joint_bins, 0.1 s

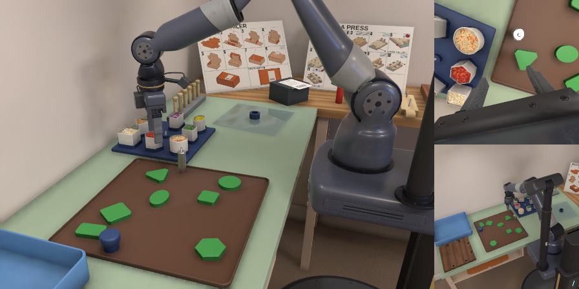R joints -14 47 68 0 65 -24, 582 132 114, 0 -1 -100, -62 78 -1, 73. Torso joints 527. Base. Camera 112 972 537, 30 -85 -44, -94 -33 0

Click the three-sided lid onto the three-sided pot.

122 130 132 128 122 132 170 128 128 128 128
